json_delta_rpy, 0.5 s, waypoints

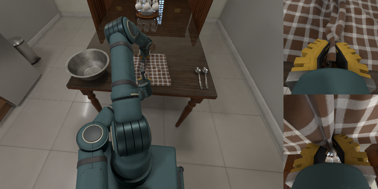R 62 -858 777, 3 -43 -90, 100 8 0, 6. L 44 -608 780, 6 -82 -57, -100 -8 0, 6. Head -85 56. Camera 16 -69 1408, 5 -56 -83, -100 -9 0

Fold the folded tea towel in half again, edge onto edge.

{"right": {"rotation": {"roll": 0.5, "pitch": -0.1, "yaw": -0.3}, "grip": 0.08}, "left": {"rotation": {"roll": 0.6, "pitch": -0.3, "yaw": -0.3}, "grip": 0.08}, "head": {"pan": 0.2, "tilt": -0.1}}
